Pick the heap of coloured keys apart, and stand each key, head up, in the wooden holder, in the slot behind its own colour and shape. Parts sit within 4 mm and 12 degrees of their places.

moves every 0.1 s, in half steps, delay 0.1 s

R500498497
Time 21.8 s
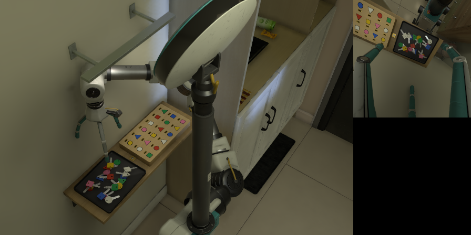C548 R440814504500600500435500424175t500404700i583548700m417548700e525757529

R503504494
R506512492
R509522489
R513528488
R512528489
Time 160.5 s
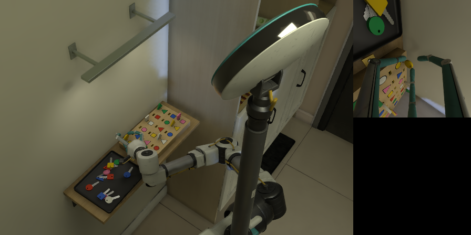C548 R456860546459546578500414551040t500473699i522513699m477514699e567850521

R496494492
R493484485
R490470473e478486499
R480460456494494491500i501500500e463472500
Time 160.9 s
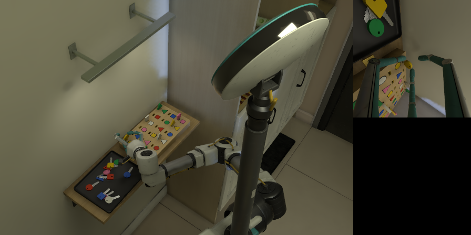C548 R455859545459547578500414551041t500473699i523513699m477514699e566850521

R466454438485482474500e447454501
R454460421475468459500e434444496
R445468410469462455500e425442490
R438482402468460456500
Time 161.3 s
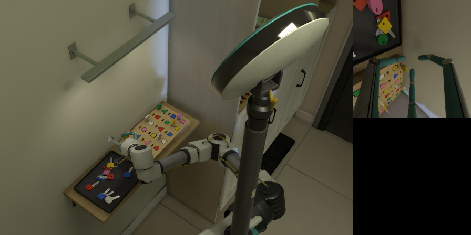C548 R449853534458560569481420558042t500473699i524513699m477514699e558843521

R435494400467460461500
R433502399468462466500
R435510400468462469500e429466468
R435514403467462474500e439450475
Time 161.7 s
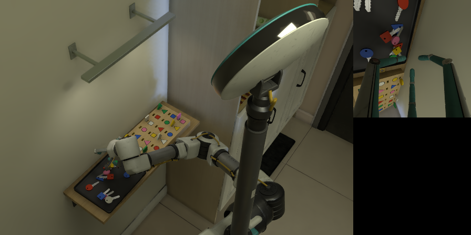C548 R437855514462582543448442563042t500473699i524513699m477514699e541834515

R435520406465462474500e443450473
R436524408461462476500e443464466
R436530411458462476500
R444534424455462480500
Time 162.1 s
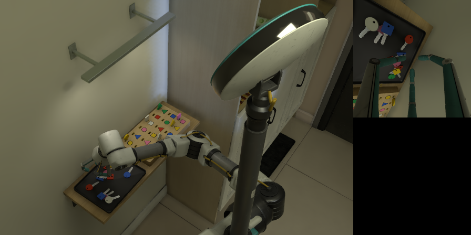C548 R427860497469594516427466559042t500473699i524513699m477514699e530828509

R453536443453462480500
R470534463461468486500
R483526480474480491500
R494518491
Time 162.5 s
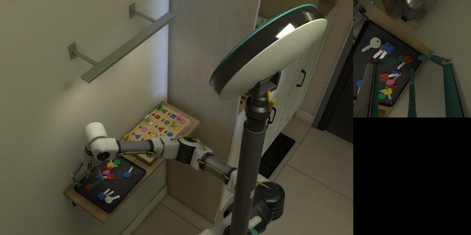C548 R421865488477597490415485551042t500473699i524513699m477514699e524827504

R501510496497498500500
hold
R500502497
hold
